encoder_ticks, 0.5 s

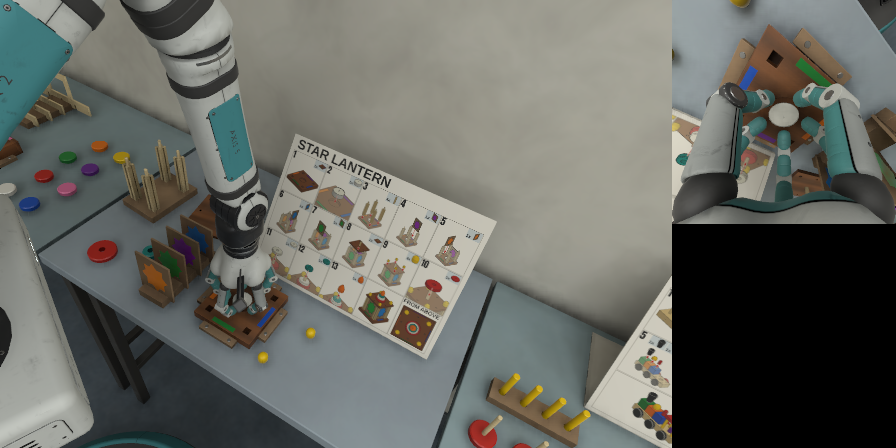R joints -15 43 125 2 11 -84, 435 104 39, -1 0 -100, -12 99 0, 47, tips 0 -31 147, 29 -9 146, 18 25 146, -19 26 147, -30 -10 147. Torso joints 784. Base. Camera 214 -346 755, 50 51 -70, 79 -59 13
1876,2543,3473,2067,2178,1097,47,0,-31,147,29,-9,146,18,25,146,-19,26,147,-30,-10,147,784,0,0,2048

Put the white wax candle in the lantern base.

1875,2526,3479,2066,2189,1099,42,0,-26,147,26,-8,147,17,23,147,-17,23,147,-26,-9,147,784,0,0,2048
